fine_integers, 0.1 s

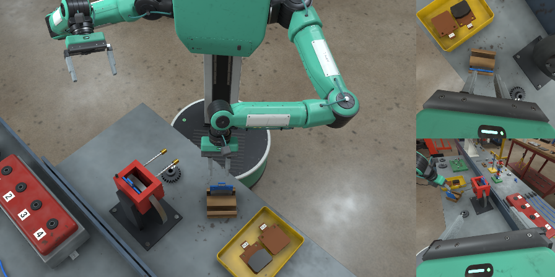R 440 -357 376, 77 36 -53, 53 -82 22, 110. L 615 43 157, 38 3 -93, 9 -100 0, 41. Base. Camera 1219 79 1228, -56 -7 -83, -11 99 0
44046,-35721,37566,-25166,-9142,-14805,11000,61528,4271,15660,-30641,-1407,-6046,4053,0,0,0

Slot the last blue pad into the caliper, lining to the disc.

44053,-35762,37555,-25172,-9130,-14795,11000,60937,4991,14572,-30540,-1934,-6012,4053,-10,10,4
